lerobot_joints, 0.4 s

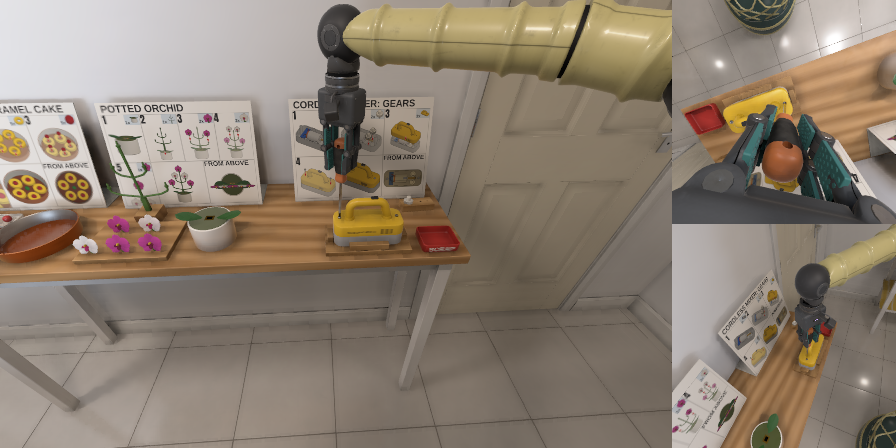R joints 121 17 78 89 -60 -89 -88, 718 93 235, 0 0 -100, 40 92 0, 30. Torso joints 502. Camera 136 13 514, 78 12 -61, 16 -99 0
{"j1.pos": 121.3, "j2.pos": 17.2, "j3.pos": 78.0, "j4.pos": 88.7, "j5.pos": -60.3, "j6.pos": -88.8, "j7.pos": -88.3, "grip.pos": 27, "t1.pos": 502.3}

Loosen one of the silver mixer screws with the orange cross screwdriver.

{"j1.pos": 120.3, "j2.pos": 17.4, "j3.pos": 80.5, "j4.pos": 87.5, "j5.pos": -60.6, "j6.pos": -91.1, "j7.pos": -101.9, "grip.pos": 19, "t1.pos": 501.9}
